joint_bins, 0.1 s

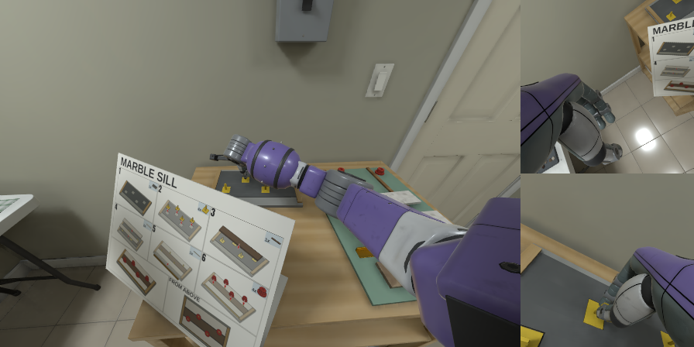R joints 86 35 -53 73 19 -81 70, 681 -315 41, 9 -7 -99, 74 -66 12, 0, tips 16 40 124, 17 53 126, 6 45 63, -10 43 56. L joints 147 30 -75 38 87 -115 -17, 559 292 423, -37 21 -91, -79 44 42, 30, tips 15 -24 125, 23 -69 125, 6 -69 125, -10 -40 66. Torso joints 392. Base. Head -33 36. Camera 172 -48 467, 67 -44 -59, -55 -83 0

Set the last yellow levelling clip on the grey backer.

129 126 128 124 129 128 126 1 128 128 128 128 128 128 128 128 128 128 128 128 128 128 128 127 128 128 128 79 128 128 128 128 128 128 128 128 128 128 128 128 128 128 128 128 128 128
